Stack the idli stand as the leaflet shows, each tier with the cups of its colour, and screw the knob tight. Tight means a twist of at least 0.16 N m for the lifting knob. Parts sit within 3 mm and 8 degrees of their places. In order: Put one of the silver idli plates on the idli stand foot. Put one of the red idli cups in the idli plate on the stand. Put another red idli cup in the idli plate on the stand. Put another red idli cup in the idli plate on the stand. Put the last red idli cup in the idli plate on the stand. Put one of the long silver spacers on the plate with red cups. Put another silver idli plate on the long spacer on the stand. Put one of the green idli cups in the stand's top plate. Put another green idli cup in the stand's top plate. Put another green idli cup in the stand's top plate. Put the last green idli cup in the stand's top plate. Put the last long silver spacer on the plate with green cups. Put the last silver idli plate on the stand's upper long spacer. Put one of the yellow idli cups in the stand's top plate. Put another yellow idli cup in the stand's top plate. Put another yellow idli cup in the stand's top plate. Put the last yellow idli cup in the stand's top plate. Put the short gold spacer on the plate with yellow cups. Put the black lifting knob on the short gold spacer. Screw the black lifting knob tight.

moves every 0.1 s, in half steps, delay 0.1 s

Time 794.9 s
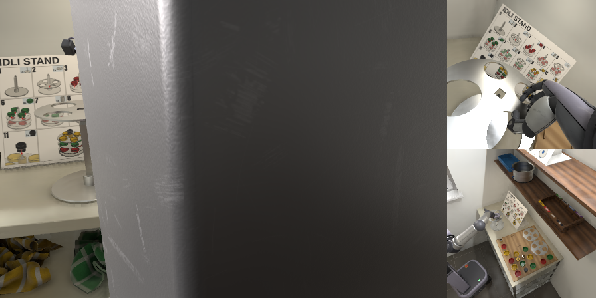C521 R435552446475596492478502598013t515521592i515556593m505537554r492531585e517476409

hold
hold
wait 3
R500498500503502495500
R497502504508502489500
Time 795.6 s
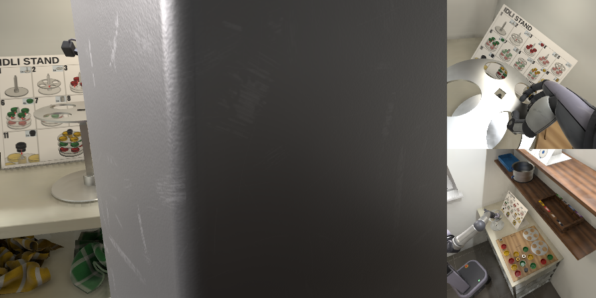C521 R435553446474596492478502597013t515521592i515556593m505537554r492531585e517476409

R497510504508502489500
R498520500
R498524498
R500524498
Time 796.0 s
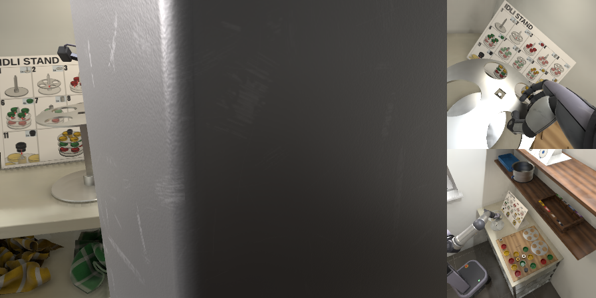C521 R434555447479598496479500598013t515521592i515556593m505537554r492531585e514476408

R500522498
R500522498
R500528498
R500536498
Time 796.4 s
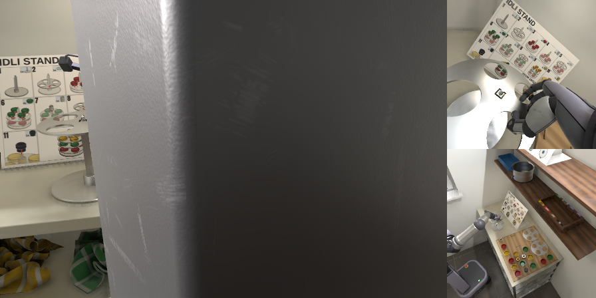C521 R435559447479598496479500598013t515521592i515556593m505537554r492531585e512478409

R498550498
R498560498
R499566496
R501568496
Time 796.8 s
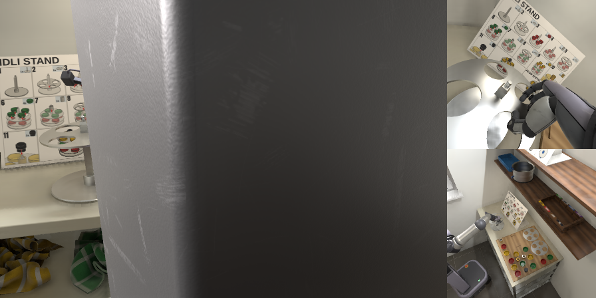C521 R434566447479598496479500598013t515521592i515556593m505537554r492531585e510482410

R501568496
R500568498
R498566498
R500564498
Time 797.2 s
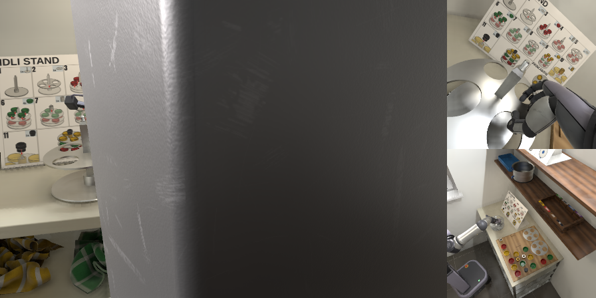C521 R435578447480598496479500598013t515521592i515556593m505537554r492531585e507489412

R501556496499500504500
R503544496498500508500
hold
R500510498
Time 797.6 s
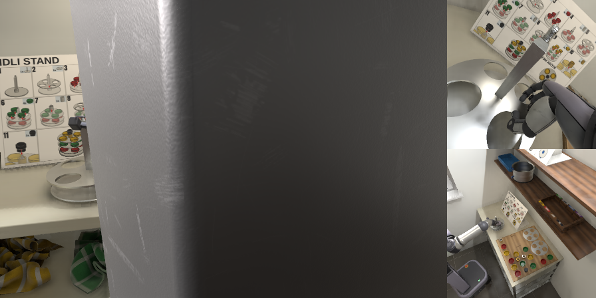C521 R434588447478597495479500598013t515521592i515556593m505537554r492531585e505495413

R500500498
hold
hold
Rt501516492i502483490r500499500
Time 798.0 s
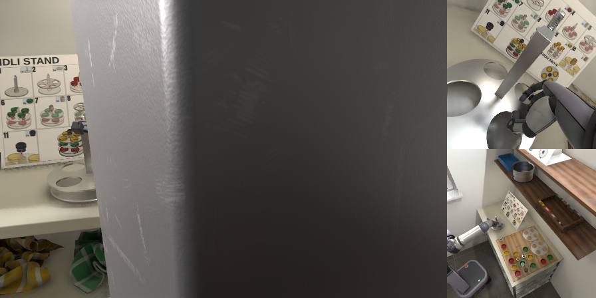C521 R435589447476597495479500598013t515521592i515556593m505537554r492531585e505497414

Rt501506498i501494498
Rt500499500i500501500r500501500
R500496498t500498500i501502500r500501500
R498494498t499496500i500504500
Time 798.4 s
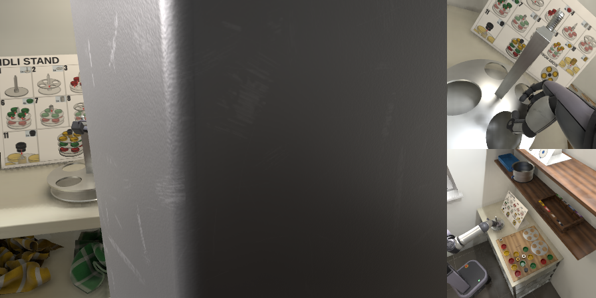C521 R435589447476597495479500598014t515520592i515556593m505537554r492531585e505497414

R498492498t499492499i499509499m500500503r500498490
R498482498t499493500i498509499m500500505r500498480
R500470498t499496499i498506499m500499506r500499481
R502440498t499499499i499502499m500500505r500501487
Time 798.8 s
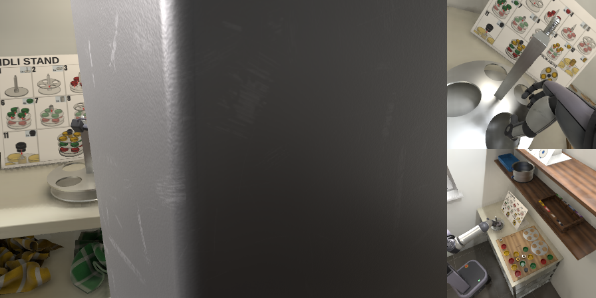C521 R434588447476597495479500598026t514513592i514565592m505537557r492529569e505496414

R511412498500500498500m500500504r500503491e530442492
R547394502501498494500r500502495
R593392503502498490500r500501497
R638406506502496488500r500502497
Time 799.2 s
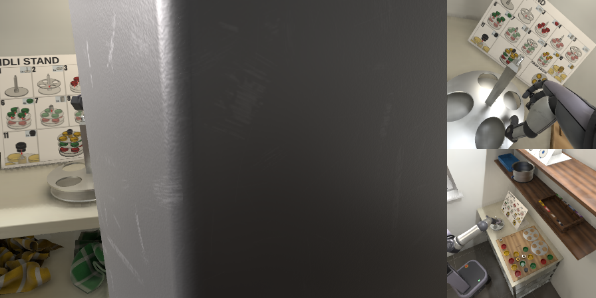C521 R438575447478597495478500598026t513513591i513566592m505536562r492532558e510488413

R664424508503496484500
R679446505504494482500
R683464504504494482500
R684482500504494482500e653484454
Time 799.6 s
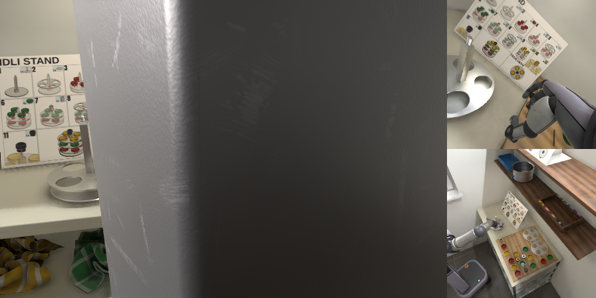C521 R464563449485599497476499597026t513513591i513566592m505536562r492534555e531475409

R684502498504494482500e648502449
R677532494502494482500e635524453
R663562491502494482500e616542461
R624592491501496486500e587566485
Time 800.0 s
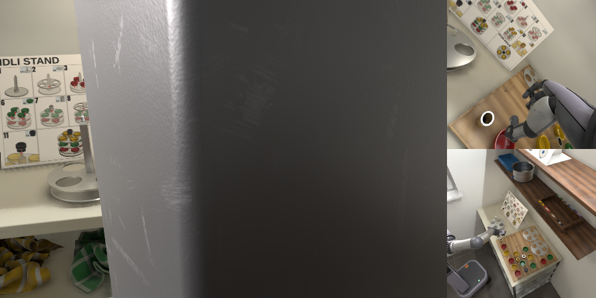C521 R494563449494600499473499596026t513513591i513566592m505536562r492534555e555474401

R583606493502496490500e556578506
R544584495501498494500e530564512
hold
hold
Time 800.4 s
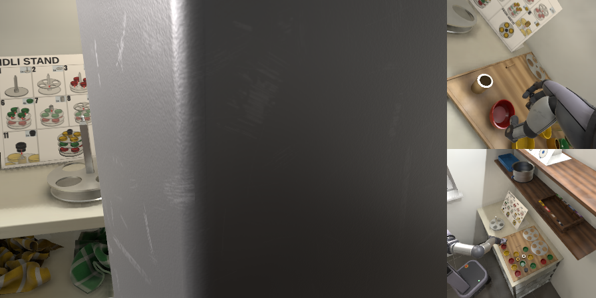C521 R508578449499600500471500596026t513513591i513566592m505536562r492534555e567485400

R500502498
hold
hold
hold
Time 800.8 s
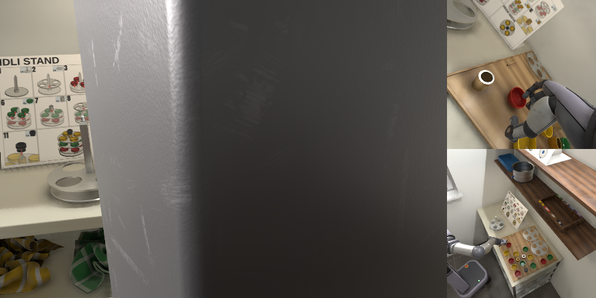C521 R508579448500600500471500596026t513513591i513566592m505536562r492534555e567487401

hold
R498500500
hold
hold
